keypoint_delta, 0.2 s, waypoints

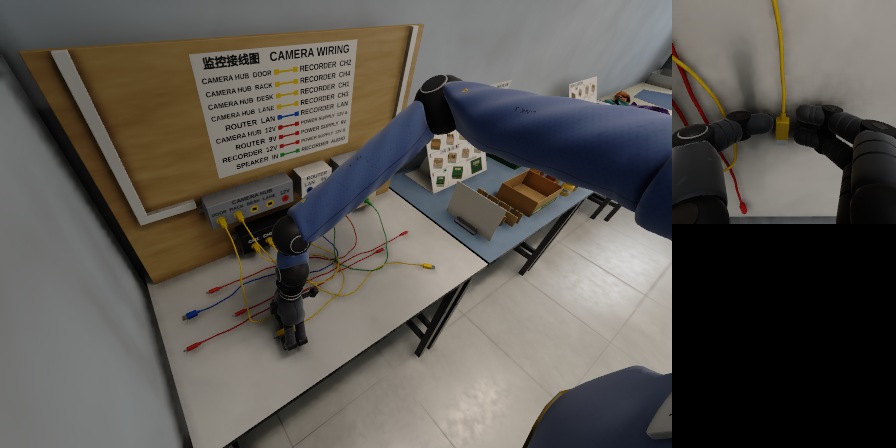R -96 817 423, -11 99 -6, 49 0 -87, 24, tips 0 -24 159, 15 22 160, -15 22 160. Base. Camera 822, 4 68 74, 100 -6 0

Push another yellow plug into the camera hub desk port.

R500501501504500494496501507t500506500i500495501m500495500 B500500500
